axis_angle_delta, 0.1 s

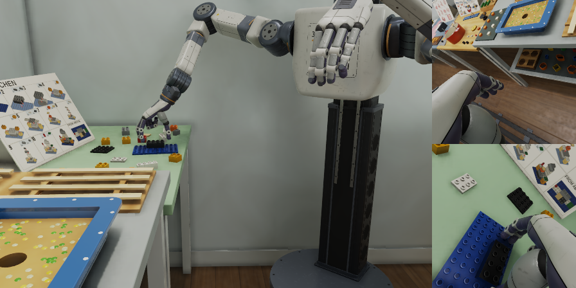R 351 -550 805, -3 6 -100, 72 -69 -6, 78, tips 15 0 125, 23 93 125, 6 94 125, -10 40 62, -22 40 55. L 592 199 1086, 0 0 -100, -100 0 0, 96, tips 15 12 123, 21 -106 124, 4 -106 125, -13 -107 122, -28 -104 102. Base. Camera 1261 486 1150, -74 -61 -26, -63 77 -1

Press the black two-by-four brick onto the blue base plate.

right position: 0.0 0.0 -0.1; rotation: 0.95 -0.20 0.24 0.1; gripper: 7.6; thumb: 0.0 0.1 0.0; index: 0.0 0.0 0.0; middle: 0.0 -0.2 0.0; ring: 0.0 0.0 0.2; little: 0.0 0.0 0.2
left position: 0.0 0.0 -0.1
base: 0.0 0.0 0.0
